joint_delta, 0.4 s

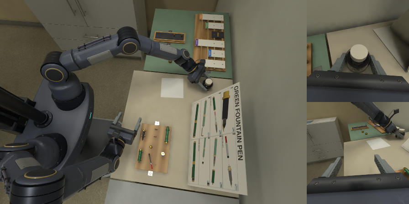R joints -5 50 -2 122 98 53 6, 397 57 130, 15 94 -31, 99 -15 0, 88. L joints 19 73 -14 44 70 36 78, 777 343 26, 74 -34 -58, -42 -91 0, 61. Torso joints 528. Base. Camera 575 -185 895, -9 40 -91, 99 14 -4

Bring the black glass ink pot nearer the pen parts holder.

R500499500501501500499500 L498407524631502508433496 B500500500
